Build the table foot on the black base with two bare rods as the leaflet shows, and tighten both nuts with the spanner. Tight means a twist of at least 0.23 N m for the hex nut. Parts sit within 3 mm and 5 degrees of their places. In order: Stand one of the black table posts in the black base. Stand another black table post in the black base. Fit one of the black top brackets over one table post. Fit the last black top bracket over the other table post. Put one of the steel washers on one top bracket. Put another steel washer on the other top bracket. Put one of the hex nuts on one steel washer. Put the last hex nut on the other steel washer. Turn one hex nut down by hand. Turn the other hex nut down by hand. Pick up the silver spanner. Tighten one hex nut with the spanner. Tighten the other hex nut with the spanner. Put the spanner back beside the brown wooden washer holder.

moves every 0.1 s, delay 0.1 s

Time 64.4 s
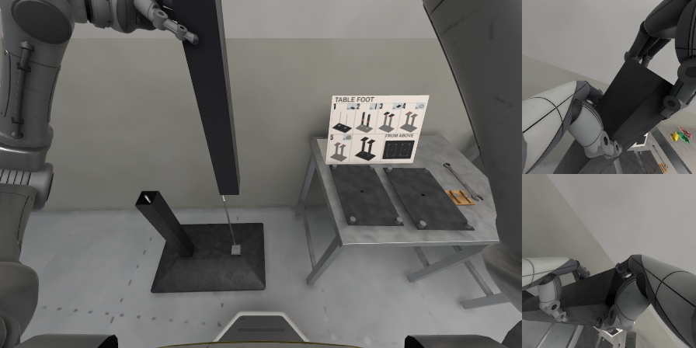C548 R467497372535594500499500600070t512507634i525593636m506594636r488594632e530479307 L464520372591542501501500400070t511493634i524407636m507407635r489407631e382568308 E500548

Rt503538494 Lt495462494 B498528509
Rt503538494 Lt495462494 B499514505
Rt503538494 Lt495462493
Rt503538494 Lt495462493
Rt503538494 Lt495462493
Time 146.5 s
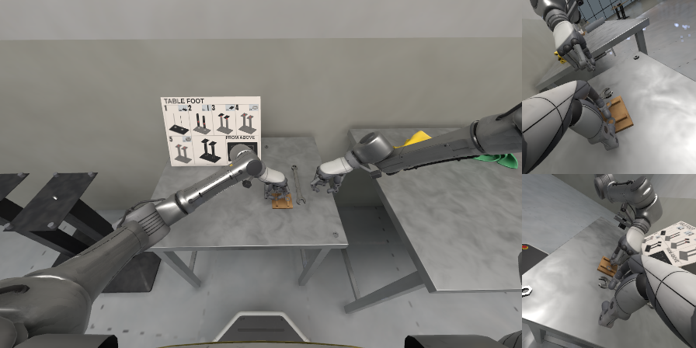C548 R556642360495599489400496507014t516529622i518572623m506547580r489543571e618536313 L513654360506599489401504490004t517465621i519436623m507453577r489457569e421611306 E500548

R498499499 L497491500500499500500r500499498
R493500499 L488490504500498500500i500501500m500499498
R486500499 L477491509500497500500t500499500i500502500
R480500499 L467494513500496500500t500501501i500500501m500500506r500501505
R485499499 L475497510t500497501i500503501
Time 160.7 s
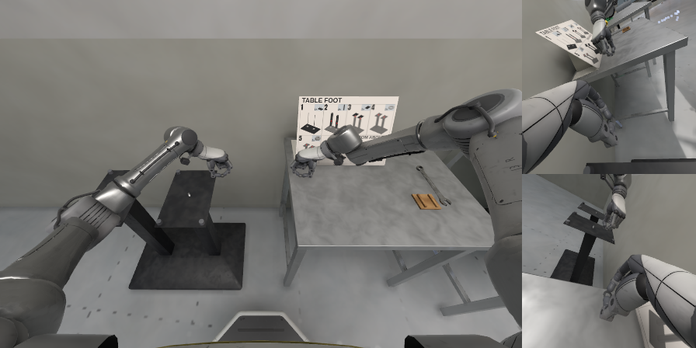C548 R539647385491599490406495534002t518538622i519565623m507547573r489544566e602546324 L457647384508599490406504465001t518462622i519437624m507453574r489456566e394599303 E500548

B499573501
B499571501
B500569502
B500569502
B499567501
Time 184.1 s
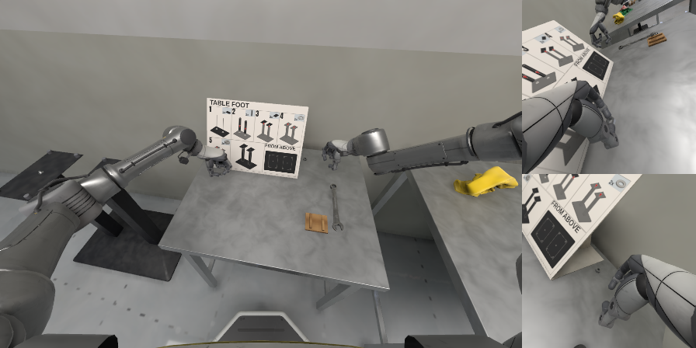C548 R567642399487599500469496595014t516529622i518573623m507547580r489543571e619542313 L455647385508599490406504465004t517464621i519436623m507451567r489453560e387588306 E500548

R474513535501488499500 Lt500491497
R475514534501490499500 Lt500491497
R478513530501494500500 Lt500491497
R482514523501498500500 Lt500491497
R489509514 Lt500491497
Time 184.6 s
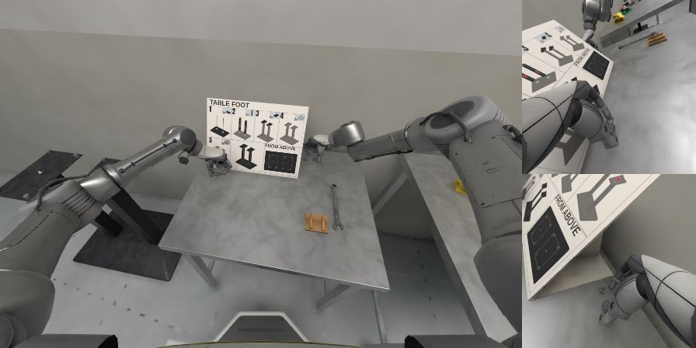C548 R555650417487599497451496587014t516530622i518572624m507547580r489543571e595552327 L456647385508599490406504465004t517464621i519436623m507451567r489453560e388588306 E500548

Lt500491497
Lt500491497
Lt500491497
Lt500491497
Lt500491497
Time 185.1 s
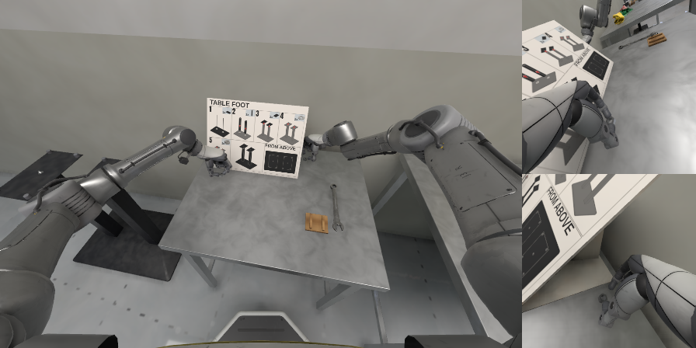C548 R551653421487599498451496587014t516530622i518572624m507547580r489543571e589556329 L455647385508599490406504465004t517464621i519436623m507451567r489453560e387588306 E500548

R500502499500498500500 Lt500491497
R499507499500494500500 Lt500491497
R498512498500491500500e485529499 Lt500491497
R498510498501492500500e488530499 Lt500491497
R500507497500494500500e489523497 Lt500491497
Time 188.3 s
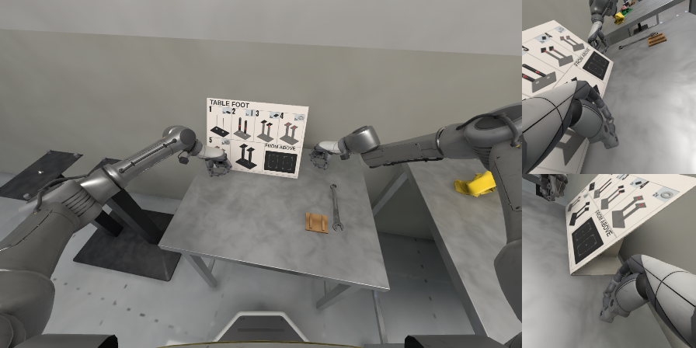C548 R559647398489599496430495572004t517536622i519564623m507549568r489546561e612547318 L455647385508599490406504465004t517464621i519436623m507451567r489453560e387588306 E500548

R479498463498478501500t500508497 Lt500491497
R468502471498478501500t500508497 Lt500491497
R466503477499480500500t500508498 Lt500491497
R473502482499485500500t500508498 Lt500491497
R484501489499492500500t500508498 Lt500491497
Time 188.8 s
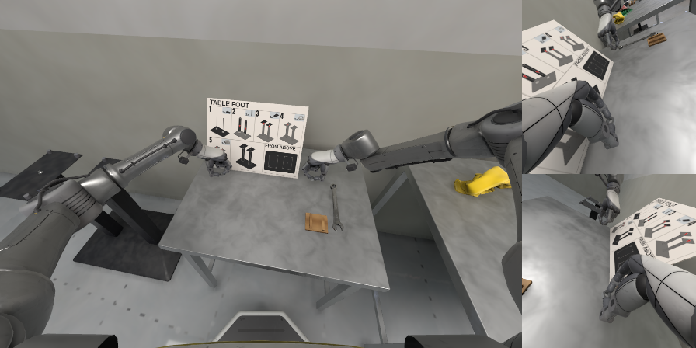C548 R548646379491599492409495541004t517536621i519564623m507549567r489547560e613544317 L455647385508599490406504465004t517464621i519436623m507451567r489453560e388588306 E500548

Rt500508497 Lt500491497
Rt500509497 Lt500491497
Rt500508497 Lt500491497
Rt500508497 L500499499t500491497
Rt500508497 Lt500491497 B500503500
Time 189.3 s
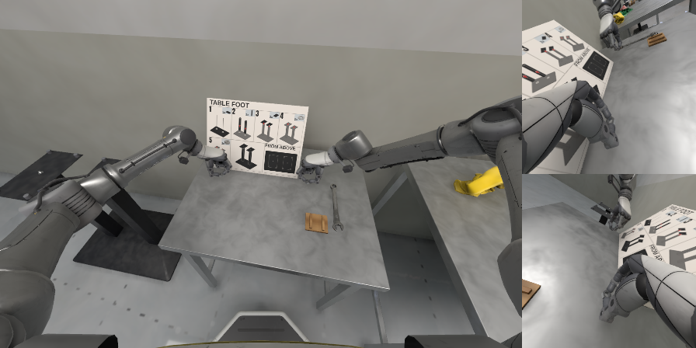C548 R545647377492599491406496534004t517536622i519564623m507549567r489547560e611544319 L455647385508599490406504465004t517464621i519436623m507451567r489453560e387588306 E500548

Rt500508498 Lt500491497 B500508499
Rt500508498 Lt500491497 B501512499
Rt500508498 Lt500491497 B501517499
Rt500508497 Lt500491497 B500522498
Rt500508497 Lt500491497 B500526497
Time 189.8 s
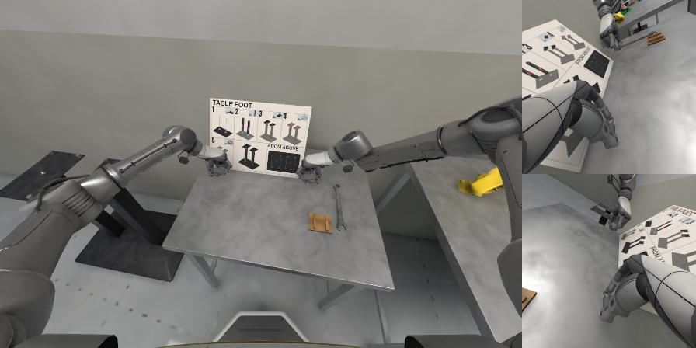C548 R544647377492599491406495534004t517536622i519564623m507549567r489547560e610544319 L455647385508599490406504465004t517464621i519436623m507451567r489453560e387588306 E500548

Rt500508497 Lt499491497 B501530497
Rt500508498 Lt499491497 B501535497
Rt500508498 Lt499491497 B501539496
Rt500508498 Lt499491497 B502543496
Rt500508497 Lt499491497 B502547496
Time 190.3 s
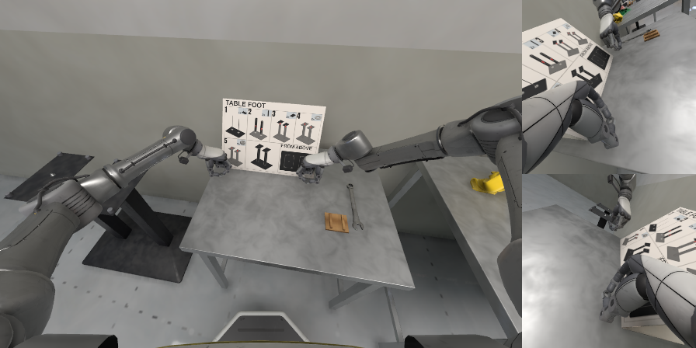C548 R544647377492599490406496534004t517536622i519564623m507549567r489547560e610544319 L455647385508599490406504465004t517464621i519436623m507451567r489453560e387588306 E500548

Rt500508497 Lt499491497 B501550495
Rt500508497 Lt499491497 B501553494
Rt500508497 Lt499491497 B502557494
Rt500508498 Lt499491497 B502560494
Rt500508498 Lt499491497 B502563494
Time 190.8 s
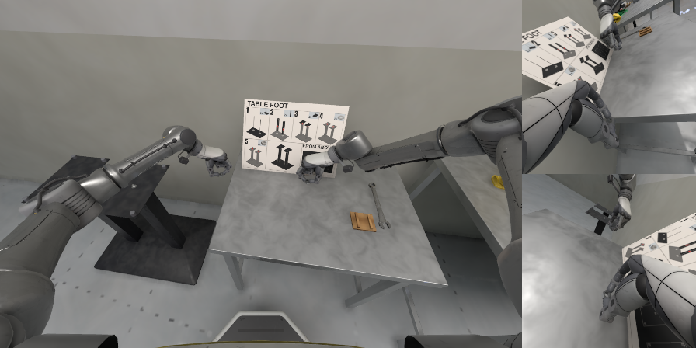C548 R544647377492599491406495534004t517536621i519564623m507549567r489547560e610544319 L455647385508599490406504465004t517464621i519436623m507451567r489453560e387588306 E500548

Rt500508498 Lt499491497 B502565494
Rt500508497 Lt499491497 B502567494
Rt500508497 Lt499491497 B502570494
Rt500508497 Lt499491497 B502571493
Rt500508497 Lt499491497 B503572493
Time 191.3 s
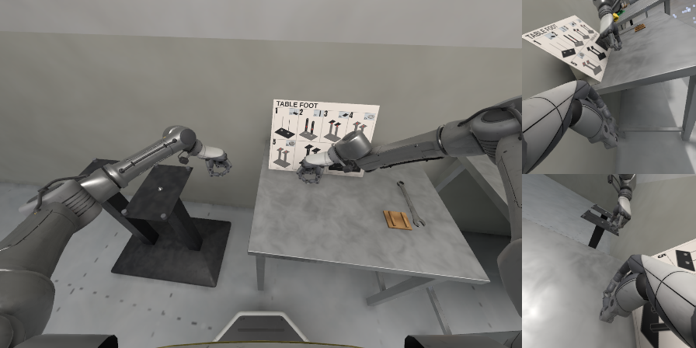C548 R544647377492599491406496534004t517536621i519564623m507549567r489547560e611544319 L455647385508599490406504465004t517464621i519436623m507451567r489453560e387588306 E500548

Rt500508498 Lt499491497 B503574493
Rt500508498 Lt499491497 B502575493
Rt500508498 Lt499491497 B502575493
Rt500508497 Lt499491497 B503575493
Rt500508497 Lt499491497 B503576492
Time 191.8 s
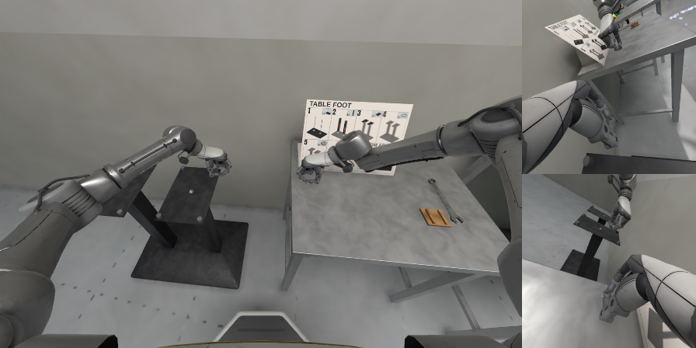C548 R545647377492599490406496534004t517536622i519564623m507549567r489547560e611544319 L456647385508599490406504465004t517464621i519436623m507451567r489453560e388588306 E500548

Rt500508497 Lt499491497 B502575492
Rt500508498 Lt499491497 B502574493
Rt500508498 Lt499491497 B502573493
Rt500508498 Lt499491497 B502572493
Rt500508497 Lt499491497 B502571493
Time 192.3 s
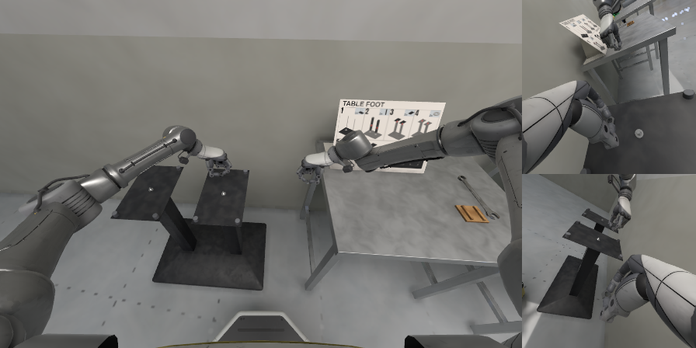C548 R545647377492599491406496534004t517536622i519564623m507549567r489547560e611544319 L456647385508599490406505465004t517464621i519436623m507451567r489453560e388588306 E500548

Rt500508497 Lt499491497 B503569494
Rt500508497 Lt499491497 B502566494
Rt500508497 Lt499491497 B502564494
Rt500508498 Lt499491497 B502562494
Rt500508498 Lt499491497 B502559494
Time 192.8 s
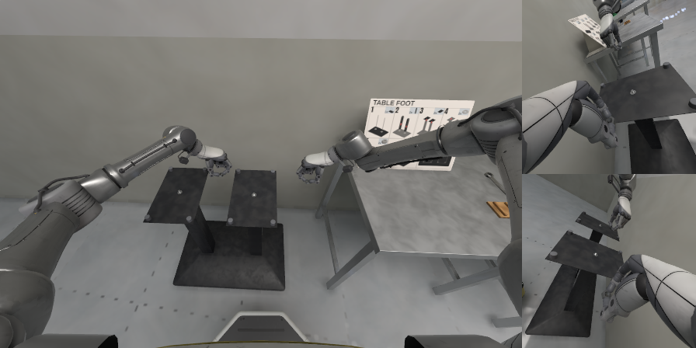C548 R545647377492599490406496534004t517536621i519564623m507549567r489547560e611544319 L456647385508599490406505465004t517464621i519436623m507451567r489453560e388588306 E500548

Rt500508498 Lt499491497 B502556495
Rt500508497 Lt499491497 B502552495
Rt500508497 Lt499491497 B501549495
Rt500508497 Lt499491497 B501545495
Rt499508497 Lt499491497 B501541496
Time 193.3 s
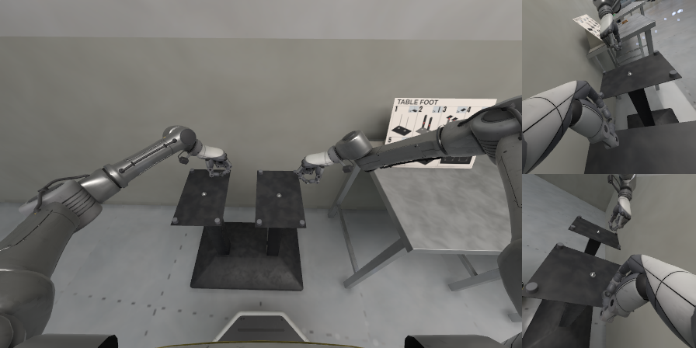C548 R545647377492599490406496534004t517536621i519564623m507549567r489547560e611544319 L456647385508599490406505465004t517464621i519436623m507451567r489453560e388588306 E500548

Rt499508498 Lt499491497 B501537497
Rt499508498 Lt499491497 B501533497
Rt499508498 Lt499491497 B501529497
Rt499508497 Lt499491497 B501525498
Rt499508497 Lt499491497 B501520498
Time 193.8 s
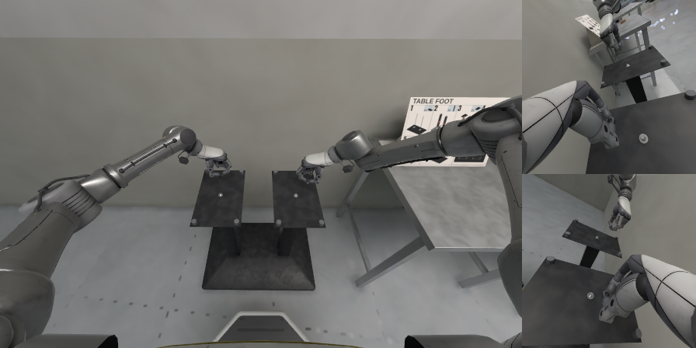C548 R545647377492599490406496534004t517536622i519564623m507549567r489547560e611544319 L456647385508599490406505465004t517464621i519436623m507451567r489453560e388588306 E500548

Rt499508497 Lt499491497 B500515498
Rt499508497 Lt499491497 B500510499
Rt499508497 Lt499491497 B500506500
Rt499508498 Lt499491497
Rt499508498 Lt499491497
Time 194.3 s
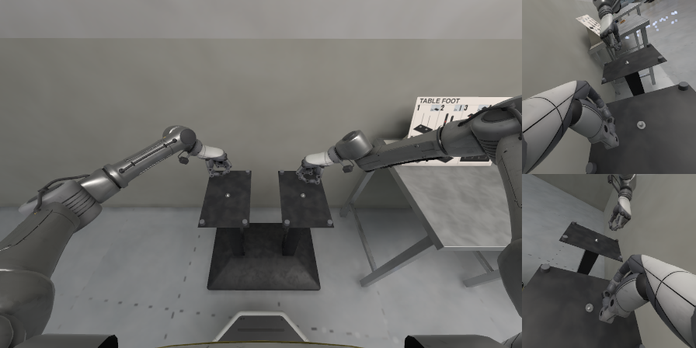C548 R545647377492599491406496534004t517536621i519564623m507549567r489547560e611544319 L456647385508599490406505465004t517464621i519436623m507451567r489453560e388588306 E500548

Rt499508498 Lt499491497
Rt499508497 Lt499491497
Rt499509497 Lt499491497
Rt499508497 Lt499491497
Rt499508497 Lt499491497
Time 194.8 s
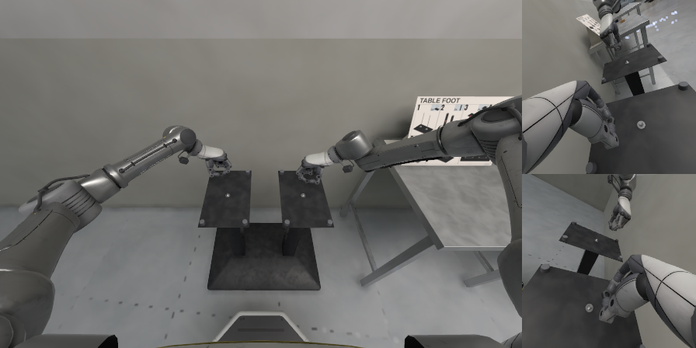C548 R545647377492599491406496534004t517536622i519564623m507549567r489547560e611544319 L456647385508599490406504465004t517464621i519436623m507451567r489453560e387588306 E500548

Rt499508497 Lt499491497
Rt499508498 Lt499491497
Rt499508498 Lt499491497
R500503498t499508498 L502503495t499491497
R499511497t499508497 L505512487t499491497
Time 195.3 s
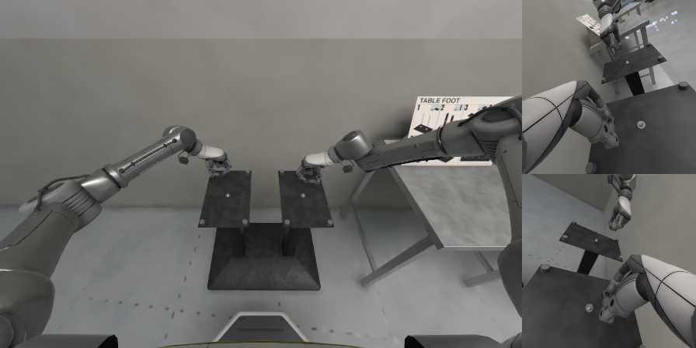C548 R545647377492599490406496534004t517536622i519564623m507549567r489547560e611544319 L456647385508599490406504465004t517464621i519436623m507451567r489453560e387588306 E500548

R499518496t499509497 L508519481t499491497
R499522495t499508497 L510521479t499491497
R499522496t499508497 L509522480t499491497
R499522496t499508497 L507522484t499491497
R499519497t499508498 L505519489t499491497
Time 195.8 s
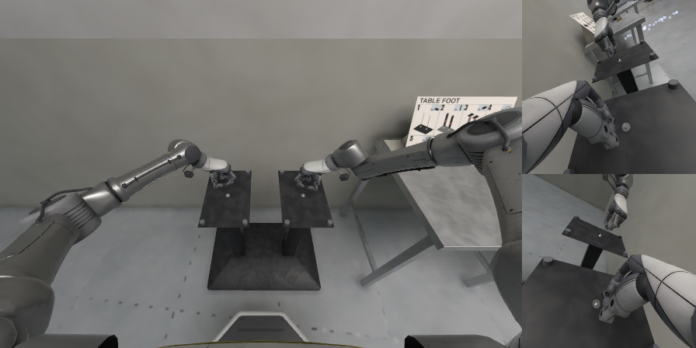C548 R544656375492599490406496534004t517536621i519564623m507549567r489547560e610552319 L460657377508599490406504465004t517464621i519436623m507451567r489453560e386595301 E500548

R499514498t499508498 L502515494t499491497
R500508499t499508498 L501509498t499491497
R500503499t499508497 L500503499t499491497
Rt499509497 Lt499491497
Rt499508497 Lt499491497
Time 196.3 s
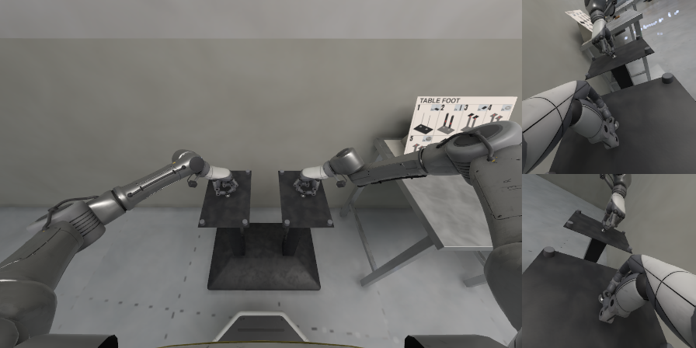C548 R544664375492599490406496534004t517536622i519564623m507549567r489547560e609558319 L461664374508599490406504465004t517464621i519436623m507451567r489453560e388598299 E500548

Rt499508497 Lt499491497
Rt499508497 L500500499t499491497
R500502499t499508498 L500502499t499491497
R500504499t499508498 L500504499t499491497
R500504499t499508498 L500504499t499491497
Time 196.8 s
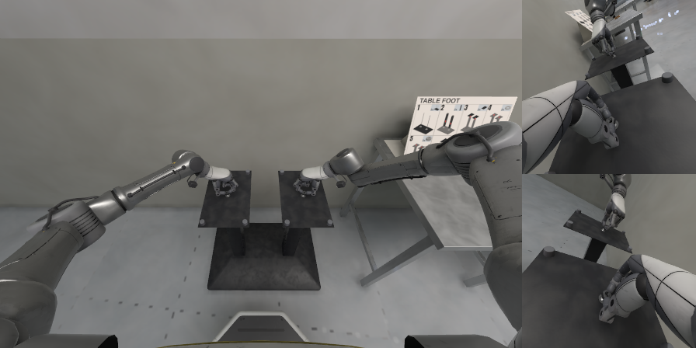C548 R544664375492599491406496534004t517536621i519564623m507549567r489547560e609559319 L461664374508599490406504465004t517464621i519436623m507451567r489453560e388599299 E500548

R500503500t499508497 L500503499t499491497
Rt499508497 Lt499491497
Rt499508498 Lt499491497
Rt499508498 Lt499491497
Rt499508498 Lt499491497
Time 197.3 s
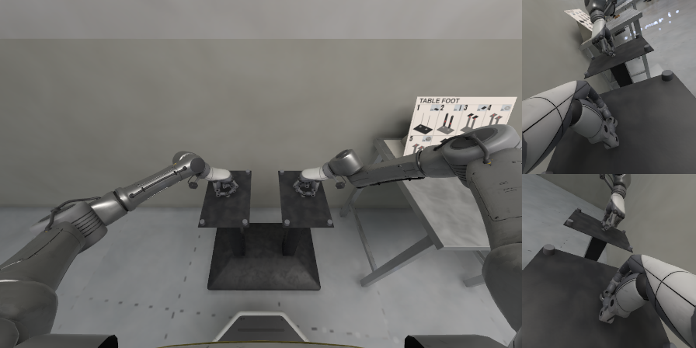C548 R544665375492599491406495534004t517536621i519564623m507549567r489547560e608560319 L461666374508599490406504465004t517464621i519436623m507451567r489453560e389599299 E500548

R500499499t499509498 Lt499491497
Rt499509498 Lt499491497
Rt499509498 Lt499491497
Rt499508497 Lt499491497
Rt499508497i502491496 Lt499491497
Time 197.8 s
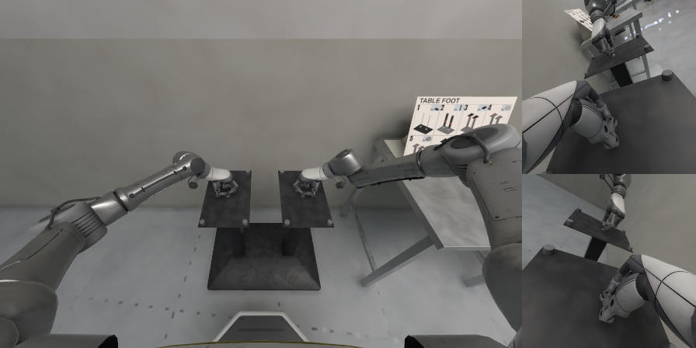C548 R544665375492599491406496534004t517536622i519565623m507549567r489547560e608560319 L461666374508599490406504465004t517464621i519436623m507451567r489453560e389599299 E500548

R500499499t499508498 Lt499491498
Rt499506498i502492496 Lt499493498i502507497
Rt499503499i500497499 Lt500497499i501503499
Rt500500499i499500500 Lt500501500i499500500
Rt500499500i499501500 Li499499500
